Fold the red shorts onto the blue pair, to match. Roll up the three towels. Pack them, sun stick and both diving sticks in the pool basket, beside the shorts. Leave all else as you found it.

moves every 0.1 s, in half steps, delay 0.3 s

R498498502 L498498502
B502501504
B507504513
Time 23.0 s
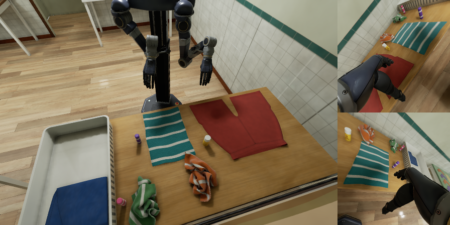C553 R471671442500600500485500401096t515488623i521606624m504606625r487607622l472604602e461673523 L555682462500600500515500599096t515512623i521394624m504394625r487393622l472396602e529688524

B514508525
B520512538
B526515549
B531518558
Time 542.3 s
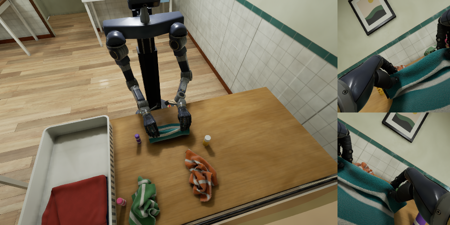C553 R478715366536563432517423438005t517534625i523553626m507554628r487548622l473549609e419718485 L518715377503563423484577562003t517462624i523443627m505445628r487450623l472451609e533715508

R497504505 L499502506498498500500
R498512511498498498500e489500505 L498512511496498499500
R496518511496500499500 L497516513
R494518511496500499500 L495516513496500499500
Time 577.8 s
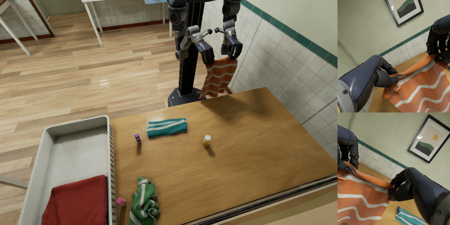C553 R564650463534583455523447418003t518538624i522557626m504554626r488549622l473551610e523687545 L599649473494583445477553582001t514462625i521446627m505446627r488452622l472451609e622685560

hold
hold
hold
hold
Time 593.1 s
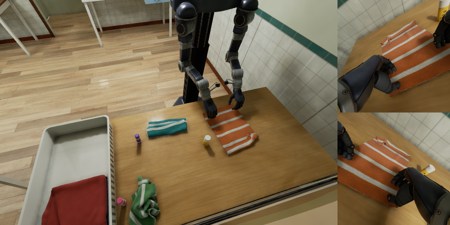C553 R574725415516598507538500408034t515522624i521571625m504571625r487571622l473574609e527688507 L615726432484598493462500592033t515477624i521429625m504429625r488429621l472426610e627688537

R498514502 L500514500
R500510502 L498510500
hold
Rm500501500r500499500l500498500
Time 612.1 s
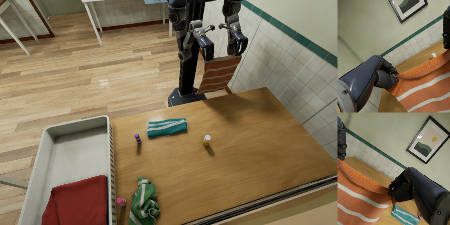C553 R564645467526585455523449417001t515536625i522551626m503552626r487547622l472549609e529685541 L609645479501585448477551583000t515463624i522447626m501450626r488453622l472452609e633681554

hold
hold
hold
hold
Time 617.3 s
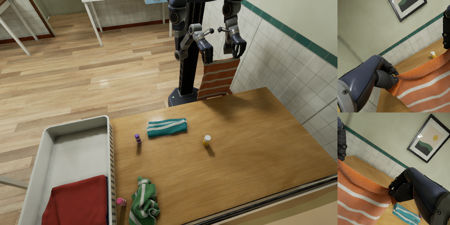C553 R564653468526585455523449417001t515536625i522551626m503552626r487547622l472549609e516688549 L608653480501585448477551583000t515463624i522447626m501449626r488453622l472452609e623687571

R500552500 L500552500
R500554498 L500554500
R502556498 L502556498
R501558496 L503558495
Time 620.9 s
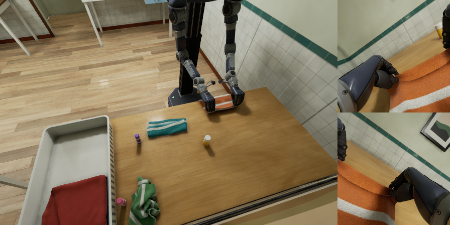C553 R576722422528580447521441422001t515536625i522551626m503552626r487547622l472549609e523686539 L621722434504580441479559578000t515463624i522447626m501449627r488453622l472452609e629684561

B503500500
B512500500
B524501501
B535501501
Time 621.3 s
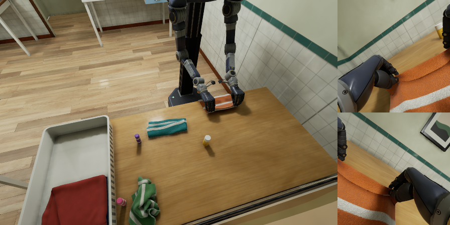C553 R576722422527580447521441422001t515536625i522551626m503552626r487547622l472549609e524686539 L621722434504580441479559578000t515463624i522447626m501449627r488453622l472452609e629684560

B543501501
B547501501
B549501501
B547501501
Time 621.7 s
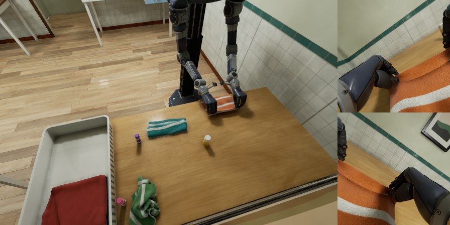C553 R580721411528580447521441422001t515536625i522551626m503552626r487547622l472549609e528686525 L625721423504580440478559578000t515463624i522447626m501449627r488453622l472452609e633684547

B542501501
B535500501
B526500500
B515500500
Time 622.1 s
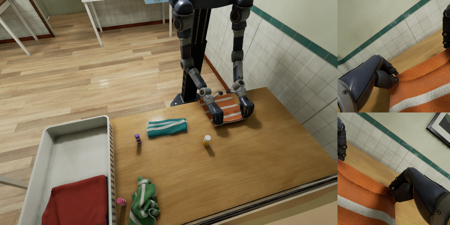C553 R587722389528580447522441422001t515536625i522551626m503552626r487547622l472549609e534686505 L631722402504581441478559578000t515463624i522447626m501449627r488453622l472452609e639684527

hold
hold
hold
hold
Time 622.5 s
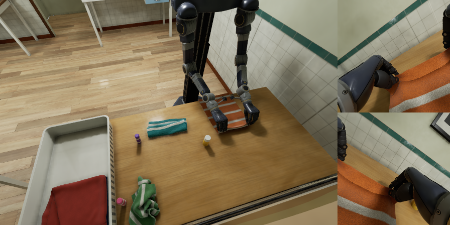C553 R590722380528580447522441422001t515536625i522551626m503552626r487547622l472549609e535686498 L634722392504581441478558578000t515463624i522447626m501449627r488453622l472452609e641684520

hold
hold
hold
hold
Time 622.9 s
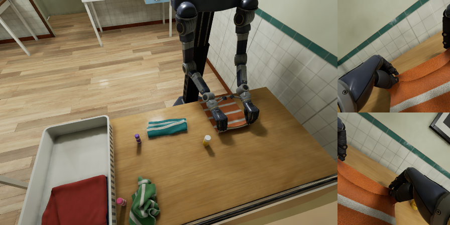C553 R589721381528580447522441422001t515536625i522551626m503552626r487547622l472549609e536686498 L634722393504580441478559578000t515463624i522447626m501449627r488453622l472452609e641684520

hold
hold
hold
R503498485 L501498485
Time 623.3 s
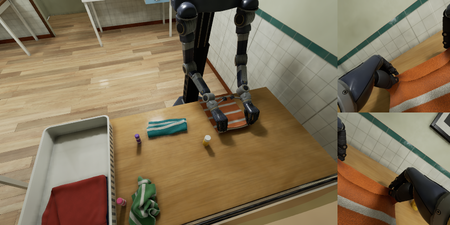C553 R589722381528580447522441422001t515536625i522551626m503552626r487547622l472549609e536686498 L634722393504580441478559578000t515463624i522447626m501449627r488453622l472452609e641684520

R504498472 L504498472
R505498468 L505498466498500498500
R505500468498500500500 L505498466
R505498468 L505498468
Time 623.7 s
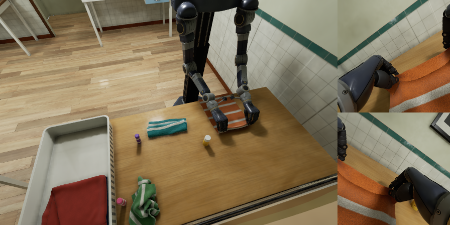C553 R590722378528580447522441422001t515536625i522551626m503552626r487547622l472549609e537685494 L634722391504580441478559578000t515463624i522447626m501449627r488453622l472452609e642683517

R503498469498502498500 L506496470498502500500
R503496469 L506496470
R506498472 L504496471
R502498483 L502496483
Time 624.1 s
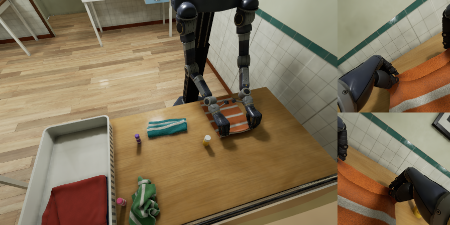C553 R591722371528580446522440423001t515536625i522551626m503552626r487547622l472549609e541683488 L636722383504580440478560577000t515463624i522447626m501449627r488453622l472452609e644680509

hold
hold
hold
L498498502
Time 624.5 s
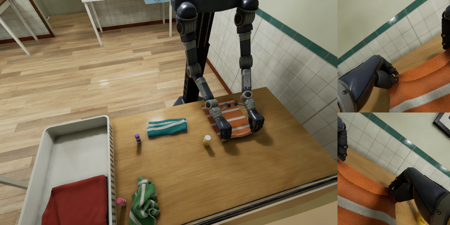C553 R592722365528579446521440423001t515536625i522551626m503552626r487547622l472549609e543681484 L637722378504580439479560577000t515463624i522447626m501449627r488453622l472452609e644678504

hold
hold
R496502501491500498500 L499504504491498498500
R495508505485500497500 L499510506485498495500
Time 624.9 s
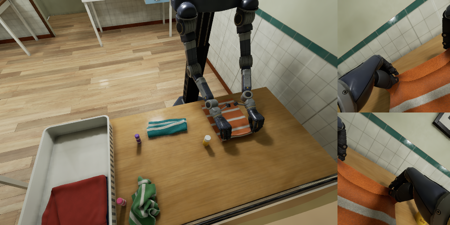C553 R592722366528579446521440423001t515536625i522551626m503552626r487547622l472549609e543681484 L636722378504579439479560577000t515463624i522447626m501449627r488453622l472452609e644678504

R498512511487500497500 L496512509487500497500
R498510511491500498500 L498508509491500498500
R496510511494500499500 L496508509494500499500
R494508511 L496506511496500499500
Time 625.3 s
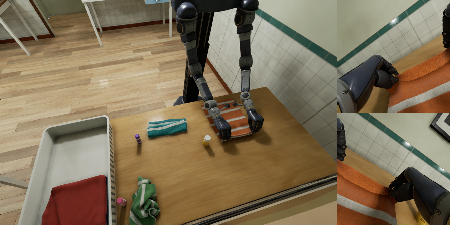C553 R592723366529575441520435427001t515536624i522551626m503552627r487547622l472549609e546681485 L636723378506575434480565573000t515462624i522447626m501449627r488453622l472452609e644678504

R496504511 L497504513
R497502513 L495502513
R495502513 L497502513
R495502513 L497502515
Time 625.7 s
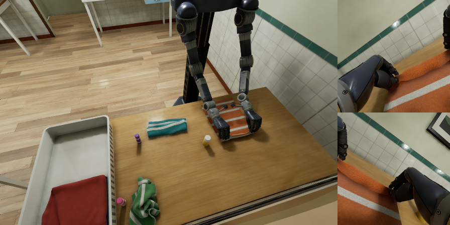C553 R591725368529573438520432430001t515536624i522551626m503552627r487547622l472549609e547681487 L636725380507572431480569570000t515462624i522447626m501449627r488453622l472452609e645678504

R497502513502500500500 L495502515504500501500
R497502513506500501500 L495502513506500501500
R497502513509500502500 L496502511507500503500
R496502511509500502500 L498502511509500502500
